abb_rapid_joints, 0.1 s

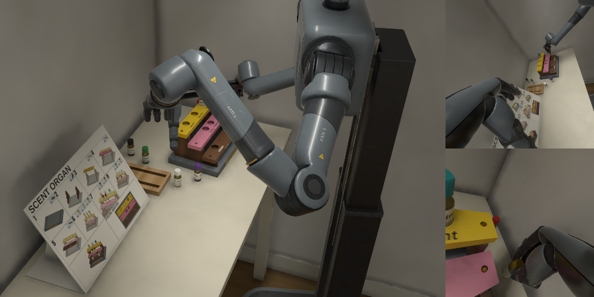R joints -30 29 -4 96 -14 -56 88, 308 -519 92, 0 0 -100, 36 -93 0, 13, tips 16 29 124, 25 59 125, 6 60 125, -13 40 61. L joints 7 59 22 127 101 -99 -28, 432 303 521, 1 0 -100, -36 93 -1, 96, tips 17 13 122, 29 -106 123, 6 -107 125, -18 -107 121. Torso joints 925. Base. Camera 256 1427 1308, 3 -80 -59, -100 -7 4
T_ROB_R: MoveAbsJ [-30.2,28.5,-3.7,96.1,-14.3,-55.8,87.6], vmax, fine, tool0;
T_ROB_R: g_MoveTo 13.2;
T_ROB_R: Set_thumb [16.4,29.5,123.8];
T_ROB_R: Set_index [24.5,58.8,125.3];
T_ROB_R: Set_middle [5.6,59.5,124.5];
T_ROB_R: Set_ring [-13.2,40.4,60.7];
T_ROB_L: MoveAbsJ [7.3,58.7,22.2,127.3,100.8,-99.1,-28.2], vmax, fine, tool0;
T_ROB_L: g_MoveTo 96.0;
T_ROB_L: Set_thumb [17.0,12.7,122.0];
T_ROB_L: Set_index [29.1,-106.0,123.5];
T_ROB_L: Set_middle [5.6,-106.9,124.6];
T_ROB_L: Set_ring [-18.0,-107.0,121.0];
Set_torso [924.5];
Set_base [0.0,0.0,0.0];

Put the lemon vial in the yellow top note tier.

T_ROB_R: MoveAbsJ [-31.4,31.2,-1.4,105.8,-9.3,-63.6,83.6], vmax, fine, tool0;
T_ROB_R: g_MoveTo 0.4;
T_ROB_R: Set_thumb [17.9,44.5,119.8];
T_ROB_R: Set_index [23.6,50.3,122.3];
T_ROB_R: Set_middle [5.6,54.1,122.1];
T_ROB_R: Set_ring [-13.2,40.4,58.6];
T_ROB_L: MoveAbsJ [7.4,58.7,22.1,127.1,100.7,-99.1,-28.3], vmax, fine, tool0;
